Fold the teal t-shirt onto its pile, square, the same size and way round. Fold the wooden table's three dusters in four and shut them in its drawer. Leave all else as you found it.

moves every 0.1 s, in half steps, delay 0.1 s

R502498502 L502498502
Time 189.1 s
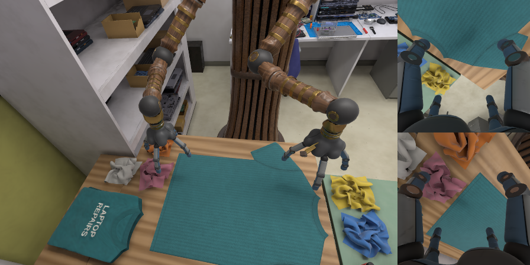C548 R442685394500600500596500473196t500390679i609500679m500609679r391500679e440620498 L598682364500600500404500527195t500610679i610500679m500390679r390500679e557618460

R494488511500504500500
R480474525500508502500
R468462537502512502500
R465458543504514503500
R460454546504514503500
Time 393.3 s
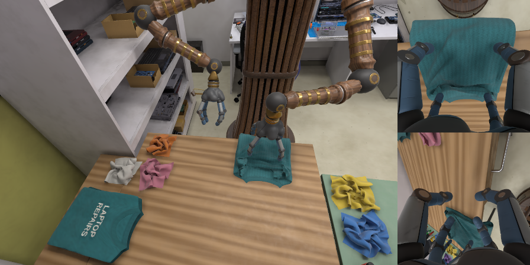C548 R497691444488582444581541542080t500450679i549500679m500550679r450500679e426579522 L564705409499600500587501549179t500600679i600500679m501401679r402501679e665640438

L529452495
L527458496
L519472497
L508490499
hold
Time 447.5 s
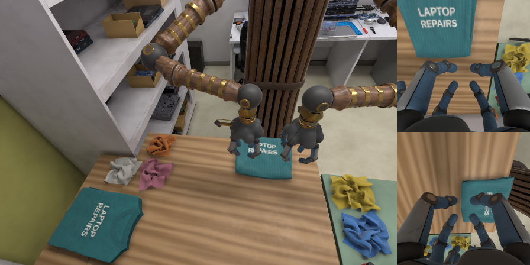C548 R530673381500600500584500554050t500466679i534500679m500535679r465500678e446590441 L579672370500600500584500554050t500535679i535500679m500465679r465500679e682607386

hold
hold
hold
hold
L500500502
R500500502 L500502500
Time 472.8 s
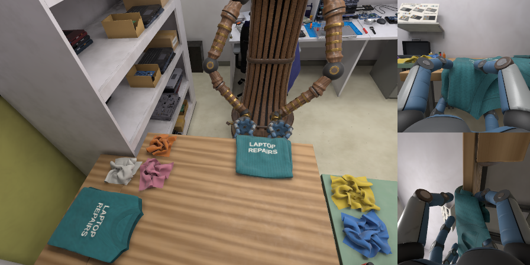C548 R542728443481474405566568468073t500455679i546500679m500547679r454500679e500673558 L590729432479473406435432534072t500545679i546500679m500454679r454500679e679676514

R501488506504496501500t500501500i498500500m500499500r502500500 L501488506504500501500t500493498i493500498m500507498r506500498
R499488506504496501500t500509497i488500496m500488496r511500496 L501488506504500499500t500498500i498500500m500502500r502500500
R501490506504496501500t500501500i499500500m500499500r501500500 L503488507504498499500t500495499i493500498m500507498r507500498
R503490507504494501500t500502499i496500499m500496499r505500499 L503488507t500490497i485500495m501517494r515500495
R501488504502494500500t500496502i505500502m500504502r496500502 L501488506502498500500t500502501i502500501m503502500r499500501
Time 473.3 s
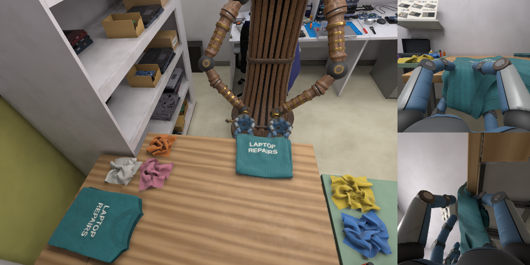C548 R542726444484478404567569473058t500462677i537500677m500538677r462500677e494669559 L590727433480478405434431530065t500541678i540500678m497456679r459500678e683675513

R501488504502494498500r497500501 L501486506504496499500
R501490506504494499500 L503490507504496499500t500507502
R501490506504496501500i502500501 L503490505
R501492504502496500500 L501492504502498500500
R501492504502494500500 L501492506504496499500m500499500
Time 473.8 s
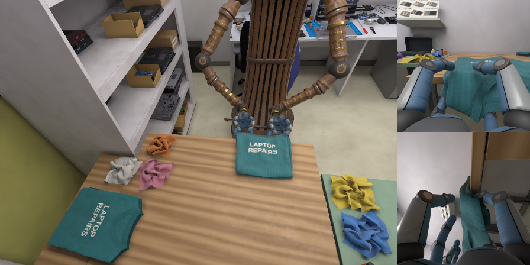C548 R542724446489482402569570479065t500458679i542500679m500542678r458500678e488665560 L591724435482481404433431526064t500542679i542500679m500459679r458500679e686674513

R501492504504494501500 L501492506504496499500
R501494504 L501492504
R501496504502496498500 L501494504502498500500
R499496504502496498500 L502494502504498501500
R500496502502496500500 L502494502
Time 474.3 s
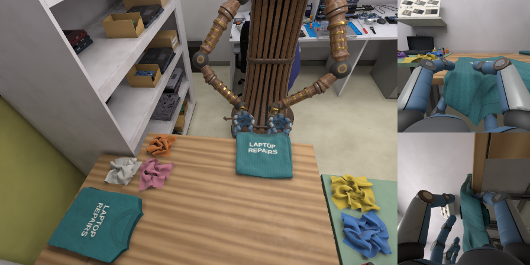C548 R543722446494484401570570484065t500458679i542500679m500542678r458500678e485662560 L591723436484484402432430522065t500542679i542500679m500458679r458500679e687674513

R502496502 L501496504502498498500
R502496502502498500500 L501498504
hold
hold
hold
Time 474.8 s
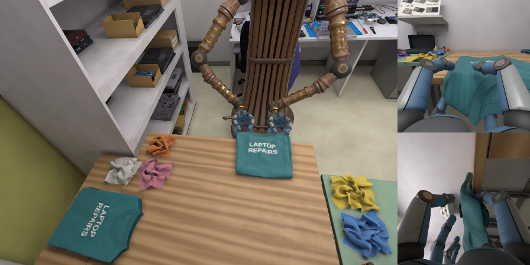C548 R542722447496486401570570487065t500458679i542500679m500542678r458500678e483660560 L591722436486486402431430520065t500542679i542500679m500458679r458500679e688674513

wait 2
R502498502500494500500t500502500i497500500m500499501r501500501e496496501 L502498502500498500500t500498500i497500500m500502500r502500500
R502496502502488500500t500505500i495500500m500496501r504500501e487492508 L502496502502496500500t500495500i495500500m500505500r505500500
R498496502504486501500t500505500i494500500m500495500r505500500e479492517 L500496502504494501500i494500500
R498496502504484501500t500505500i494500500m500494500r506500500e478492523 L500496502504492501500t500495500i494500500m500505500r505500500
R500496502504482501500t500505500i494500500m500494500r506500500e478492525 L502496502504492501500t500495500i494500500m500505500r505500500
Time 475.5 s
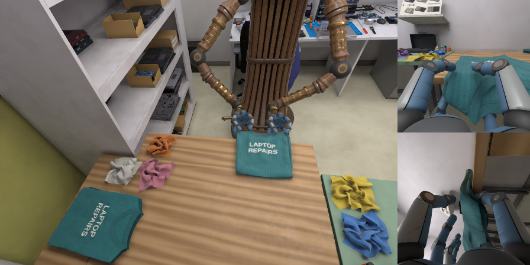C548 R543722447503488401571570493058t500462679i538500679m500539679r461500679e480659562 L591722436488488401431430517057t500538679i538500679m500461679r462500679e687675513

R500496502504480501500t500505500i494500500m500494500r506500500e480492521 L502498500504494501500t500495500i494500500m500505500r505500500
R500496500502482500500t500505500i494500500m500494500r506500500e484490514 L502498500502494500500t500495500i494500500m500506500r505500500
R500496500502486500500t500505500i494500500m500493500r506500500e487490506 L502496502502494500500t500495500i494500500m500506500r506500500
R500498502502492500500t500505500i494500500m500493500r506500500 L502498502t500495500i494500500m500506500r506500500
Rt500505500i494500499m500493499r506500499 Lt500495500i494500500m500506500r506500500
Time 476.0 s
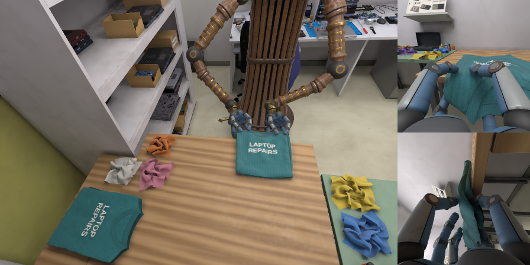C548 R543722447518491402571570506042t500470679i530500679m500531680r470500679e475657568 L591722436495491401430429510042t500530679i529500679m500469679r468500679e685676515

Rt500505500i493500499m500493499r506500499 Lt500495500i494500499m500506499r506500499
Rt500505500i494500500m500493499r506500500 Lt500495500i494500499m500506499r506500499
Rt500505500i495500500m500494500r505500500 Lt500495500i494500500m500506500r506500500
Rt500505500i494500500m500494500r505500500 Lt500495500i495500500m500505500r505500500
Rt500506499i493500499m500494499r506500499 Lt500495500i494500500m500506500r505500500
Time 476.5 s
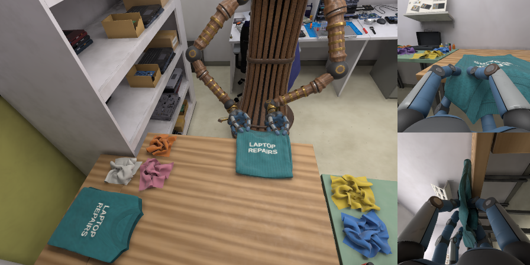C548 R542722447519491402571570508026t500477679i522500680m500523680r478500679e474656568 L591722436495491401430429510026t500523679i521500679m500477679r476500679e685676515

Rt500506500i493500499m500493499r506500500 Lt500495499i494500499m500506499r506500499
Rt500506500i493500499m500492499r506500500 Lt500494499i493500499m500507499r506500499
Rt500506499i492500499r507500499 Lt500495500i493499499m500507499r507500499
Rt500508498i491499498m500491498r509500498 Lt500495500i492499499m500508499r507500499
Rt500503498i496499498m500495497r509501498 Lt500494499i491499498m501504498r508500498
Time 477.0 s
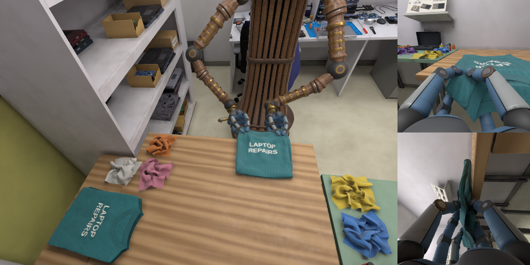C548 R542722447519491402571570508017t500483681i518501681m500519682r482499681e474656568 L591722436495491401430429510016t500517680i517501681m499481681r481500680e685676515

Rt500507496i489499494m500489494r509501495 Lt500494497i490499495m501510495r509501496
Rt500515492i477499487m500477487r521501488 Lt500486492i478499487m501522488r521501488
Rt500522488i467499480m499467480r530501480 Lt500479487i469499479m501532480r531501480
Rt500523486i464498477m499464477r532501478 Lt500477486i466498477m502535478r533502478
hold
hold
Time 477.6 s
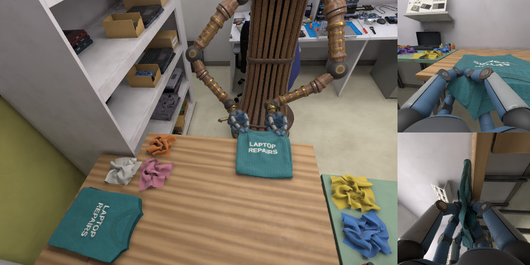C548 R543722447519491402571570508011t500486679i515502681m500516681r487498680e474656568 L591722436495491401430429510010t500514679i513502680m498484680r484498680e685676515

hold
hold
hold
hold
hold
R504496501
hold
hold
R502498502
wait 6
R502480500504500501500e489498518 L502478500504500501500
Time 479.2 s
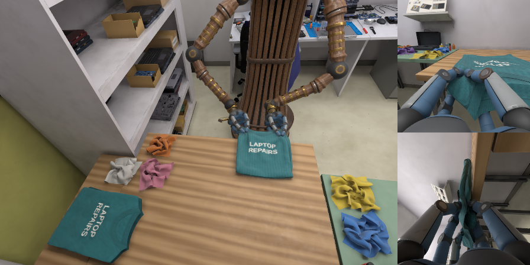C548 R543722447519491402571570508011t500486679i515502681m500516681r487497680e474656568 L591722436495491401430429510010t500514679i513502680m498484680r484498680e685676515

R500460500510500504500e478494539 L502460500510500500500
R498450500512500504500e471480532 L502450498512498500500
R500446498512498502500 L501448496512498500500
R501444496514498502500 L503444492514500500500
R499438494515500505500 L501440492516500501500
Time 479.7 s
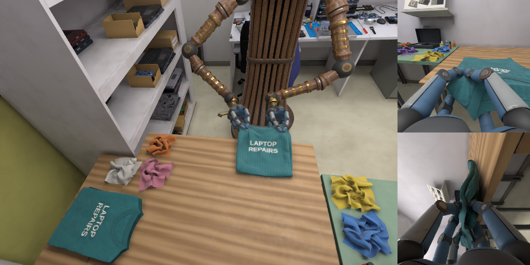C548 R542711446520501402569571515011t500486679i515502681m500516681r487498680e468652574 L591711435496501400429429502010t500514679i513502680m498484680r484498680e690673512

R499436492514500504500 L501438492512500498500
R500436490510498502500 L500436490510500500500
R498434486510500502500 L498434486510500500500
R497432483510500502500e479428466 L499432480510500500500
R497430479508500503500e482422461 L498432477508500501500
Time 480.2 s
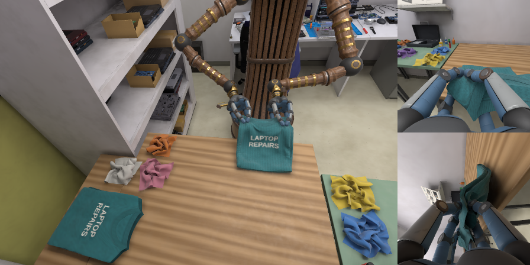C548 R542694442519514403568570523011t500486679i515502681m500516681r487498680e459636572 L590694431496514401429430493010t500514679i513502680m497484680r484498680e695667507

R498430477508500503500 L498430477508500501500
R498430477510500502500 L498430477510500500500
R498428477510500502500 L498430477508500499500
R497428479508500501500 L497430479508500501500
R499430482506500501500 L499430482506500501500
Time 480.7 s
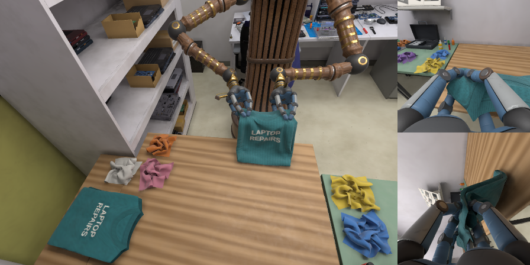C548 R540675436519523405566569530011t500486679i515503681m500516681r487498680e455613562 L588676425496523403428431487010t500514679i513502680m497484680r484498680e696660500

R497432481504500503500e500418474 L499430482504500501500
R497432481504500503500 L499432482502500500500
R499432484 L501434484502500500500
R498434486502500500500 L500436486504500501500
R498438488504500501500 L498438486
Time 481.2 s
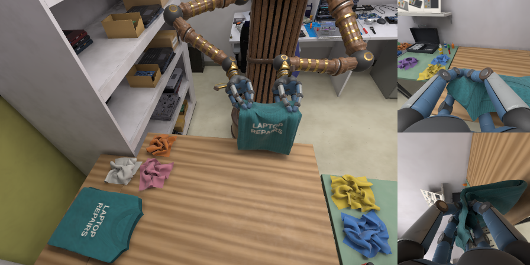C548 R539657430519527406565568533011t500486679i515503681m500516681r487498680e455591557 L587657419496527404429432484010t500514679i512502680m497484680r484498680e694652493

R498442488 L498442486502500500500e487478482
R500446488502500500500 L500446488502500500500
R500448488502500500500 L502448488502500500500
R500452490502500502500 L502452490502500500500
R501458492502500502500 L501460494
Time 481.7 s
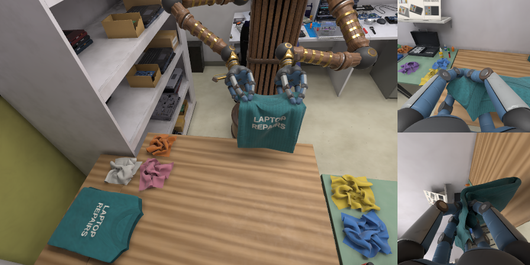C548 R538643426519530406565567535011t500486679i515503681m500516681r487498680e456574555 L586643415496530405429432482010t500514679i512502680m497484680r484498680e691644488

R501474496 L503474496
L502492500500500500500
hold
hold
L504498501
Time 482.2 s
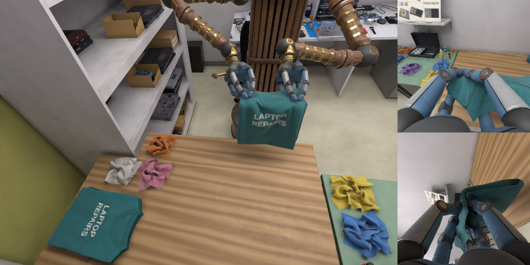C548 R538639425519530407565568535011t500486679i515503681m500516681r487498680e458568555 L586639414496531405428433481010t500514679i512502680m497484680r484498680e690641486

hold
hold
hold
hold
hold
hold
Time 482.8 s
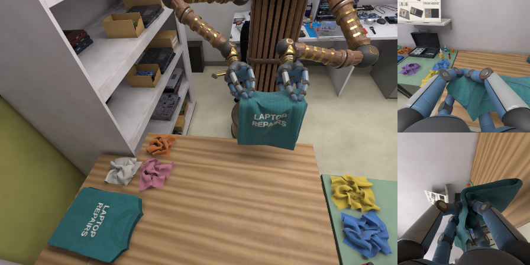C548 R538639425519530407565568535011t500486679i515503681m500516681r487498680e458568555 L586639414496531405428433482010t500514679i512502680m497484680r484498680e690641486

hold
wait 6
R526496500500508500500e519492469 L520496491500506500500
R551492500500514500500e542490438 L538494480498514500500
R567490499498518500500e550496427 L551492472498518502500
R573490498498522500500 L553490470500520502500m503533478e589474516
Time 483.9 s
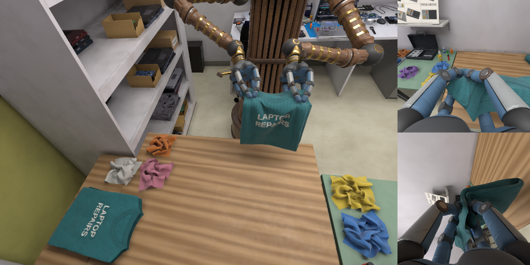C548 R544638425513530406567567531011t500486679i515503681m500516681r487498680e462566549 L591638411490530405427433487010t500514679i512501680m497484680r484498680e697641488

R575492498498524502500 L556490468500524502500e601450514
R579490499498524502500 L558488467498526502500e609430516
R585490498498526500500 L561490463498526500500e610426522
R587488498498528500500 L563488462500528500500e601414524
R589490498498528502500 L565490460500528502500e597410530
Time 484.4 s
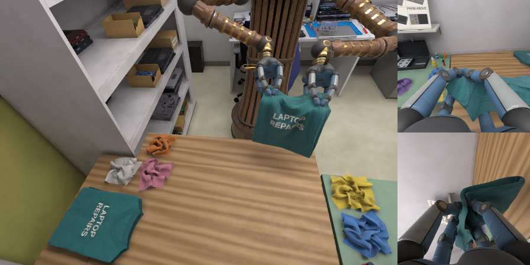C548 R565636423491529405572568514011t500486679i515502681m501516681r487498680e480569526 L605636401469529409426432504010t500513679i513501680m497484680r484498680e724628492

R590488496498528502500 L565488460500528502500e582404529
R590490496498528500500 L565488462500528500500e570404530
R585490498498528500500 L563488462498528502500e555400525
R581490499498526500500 L559488463498528502500e539410520
R579488499498526500500 L556488465500526500500
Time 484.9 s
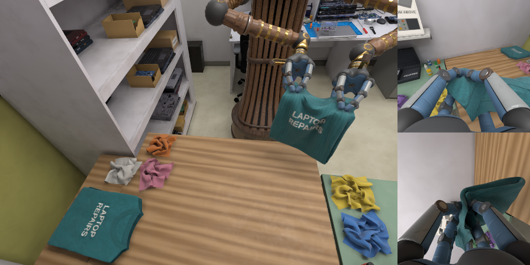C548 R588633422467528410573568494010t500486679i515502681m501516681r487498680e512577505 L622634389447526419431432523009t500513679i513501680m497484680r484498680e746603500

R573492498498524500500 L554490466500524500500
R567492499498522500500 L549490469500524500500
R559492499498518502500 L543490472498520500500
R549492500498516502500e584512491 L534490477498516500500
R528494501 L518494489500510500500
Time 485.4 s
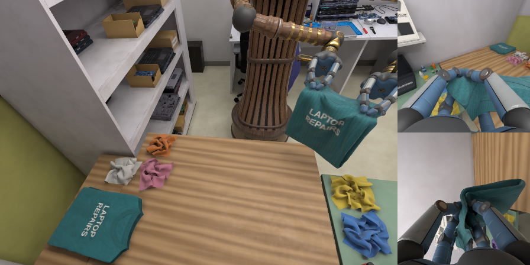C548 R607632420449526418570569479010t500486679i516502681m501516681r487498679e541584497 L635632380431526432437432537009t500513679i513501680m497484680r484498680e751588504

L504496499
hold
hold
hold
hold
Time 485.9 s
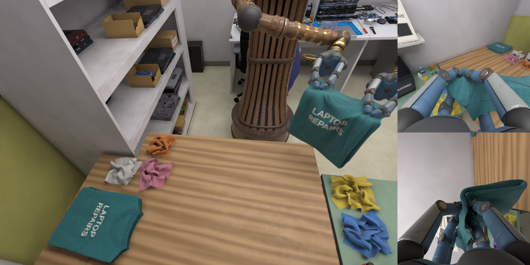C548 R609631420447526419569569477010t500486679i516502681m501516681r487498679e547584496 L636631379429526434438432539009t500513679i513501680m497484680r484498680e751585504

R499498504
R497498506
hold
L495496503
R497498504
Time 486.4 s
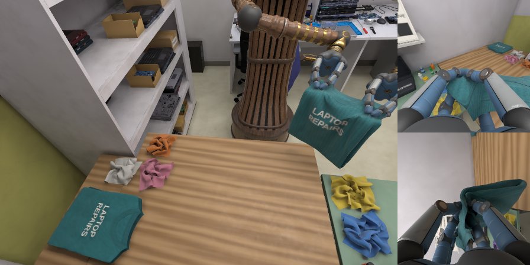C548 R609631420447526419569569477010t500486679i516502681m501516681r487498679e547584496 L636631379429526434438432539009t500513679i513501680m497484680r484498680e751585504

hold
hold
hold
hold
R497498504
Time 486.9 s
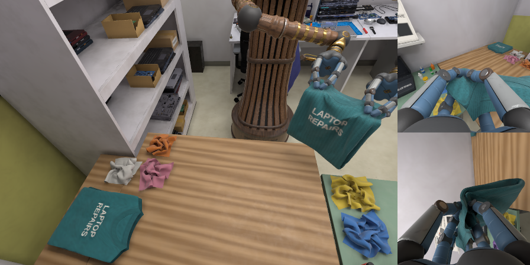C548 R609631420447526419569569477010t500486679i516502681m501516681r487498679e547584496 L636631379429526434438432539009t500513679i513501680m497484680r484498680e751585504

hold
hold
hold
hold
R491494492 L491494492
R483490479 L483490479
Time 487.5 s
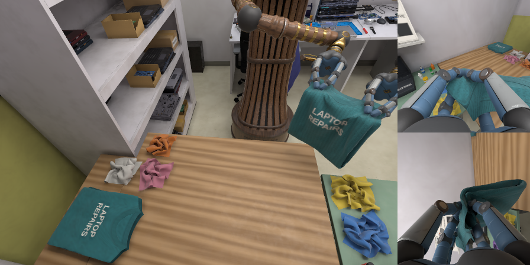C548 R609631420447526419569569477010t500486679i516502681m501516681r487498679e547584496 L636631379429526434438432539009t500513679i513501680m497484680r484498680e751585504

R476488470498502498500 L476488470
R475488468 L475486468498498500500
R475488468 L477486468
R476486470i465498476 L477486468
R480486474 L480486471500498500500
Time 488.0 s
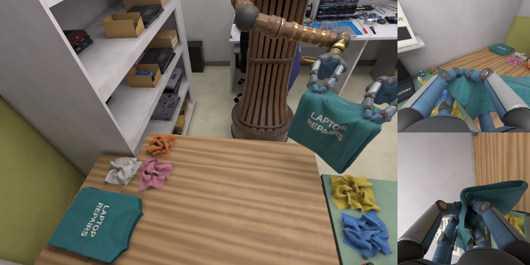C548 R603629412447526420569568476010t500486679i516502681m501516681r487498679e544583497 L631629371430526434438432539009t500513679i513501680m497484680r484498680e743584497

R481488479e500492500 L481488477
R488492488 L490490488
L496494499
L499496504
hold
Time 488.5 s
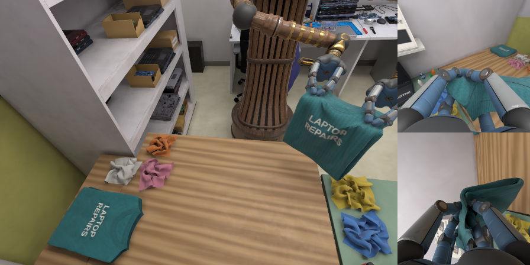C548 R600627406447526419569568476010t500486679i516502681m501516681r487498679e542581497 L627627365430526433438432539009t500513679i513501680m497484680r484498680e738582493

hold
hold
R495498503 L495496503
L495496503
R497498506 L495496503
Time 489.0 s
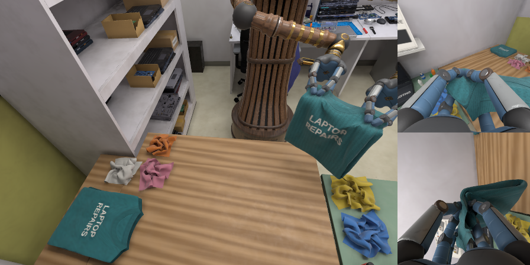C548 R600627406447526419569568476010t500486679i516502681m501516681r487498679e542581497 L627627365430526433438432539009t500513679i513501680m497484680r484498680e738582493

hold
R497498504
hold
hold
Re500532498
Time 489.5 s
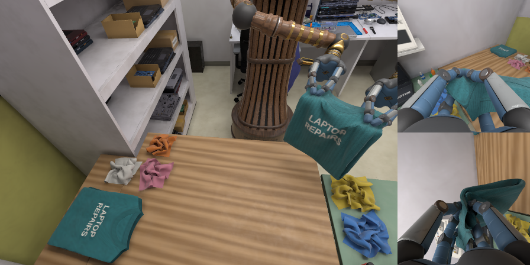C548 R600627406447526419569568476010t500486679i516502681m501516681r487498679e542581497 L627627365430526433438432539009t500513679i513501680m497484680r484498680e738582493

Re492562497
Re492576501
Re493572503
Re499568504
R499500504e503574507
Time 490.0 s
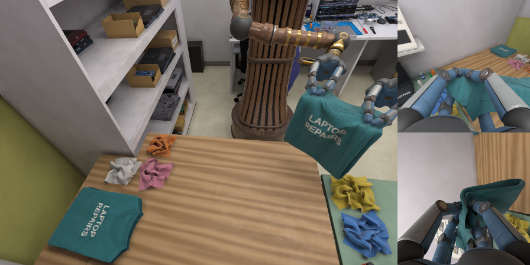C548 R600627406447527420570568477010t500486679i516502681m501516681r487498679e539595497 L627627365430526433438432539009t500513679i513501680m497484680r484498680e738582493

Re505572509
Re506570511
Re510566512
Re514566514
Re518566515
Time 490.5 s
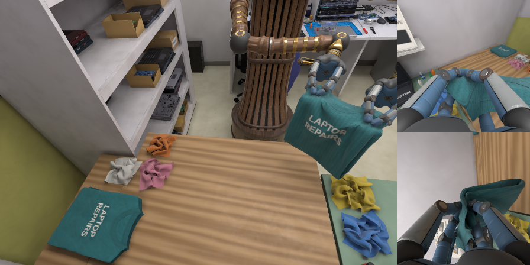C548 R600627406447527420570568477010t500486679i516502681m501516681r487498679e539613500 L627627365430526433438432539009t500513679i513501680m497484680r484498680e738582493

Re519564517
Re521562520
Re525560520
Re529558521
Re531556523
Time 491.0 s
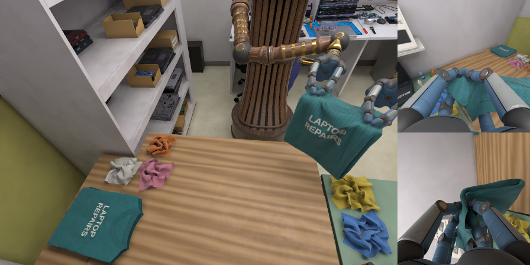C548 R600627406447527420570568477010t500486679i516502681m501516681r487498679e544631505 L627627365430526433438432539009t500513679i513501680m497484680r484498680e738582493

Re533552523
Re535550524
Re536548526
Re538546526
Re540542527
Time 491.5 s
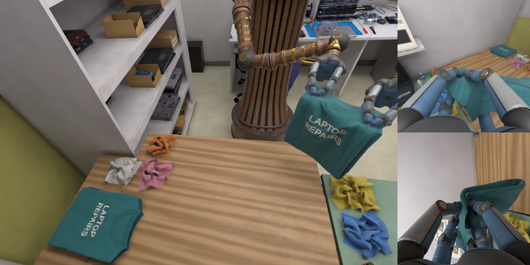C548 R600627406447527420570568477010t500486679i516502681m501516681r487498679e552645512 L627627365430526433438432539009t500513679i513501680m497484680r484498680e738582493

Re540540527
Re542536527
Re544532527
Re544528527
Re544526527
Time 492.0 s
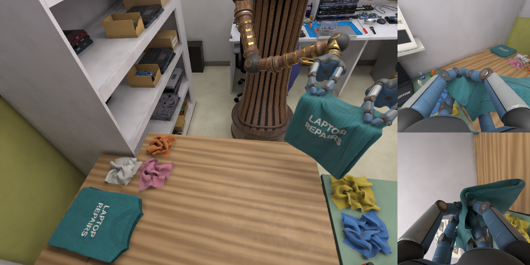C548 R600627406447527420570568477010t500486679i516502681m501516681r487498679e563656519 L627627365430526433438432539009t500513679i513501680m497484680r484498680e738582493

Re544524527
Re545520525
Re545516525
Re545514525
Re545512525
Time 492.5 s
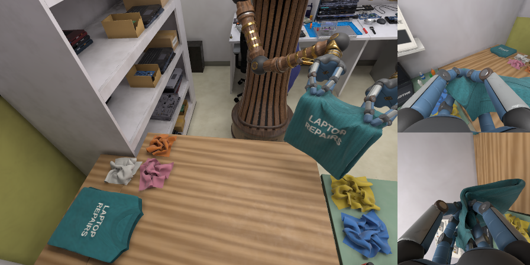C548 R600627406447527419570568477010t500486679i516502681m501516681r487498679e575663527 L627627365430526433438432539009t500513679i513501680m497484680r484498680e738582493

Re545510525
Re545506523
Re538504518
hold
hold
